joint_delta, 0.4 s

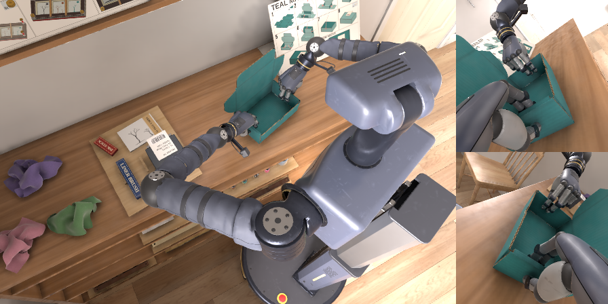R joints 24 67 -44 96 108 -61 -79, 420 -306 40, 1 7 -100, 9 99 7, 3, tips 14 37 123, 24 55 125, 5 56 124, -10 43 56, -22 42 51. L joints 75 23 -115 95 122 -7 -54, 425 -89 46, 2 -35 -94, -5 94 -35, 4, tips 15 -38 122, 23 -56 123, 5 -58 123, -10 -43 56, -22 -42 51. Torso joints 774. Base. Camera 20 421 1171, 32 -31 -90, -71 -70 -1

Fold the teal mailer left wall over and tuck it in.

R500488496478500493490497t505524490i497487495m500488494r500499500l501500500 L626380342472534543620496t501485495i498513495m500512495r500500500l500500500 T499 B500500500
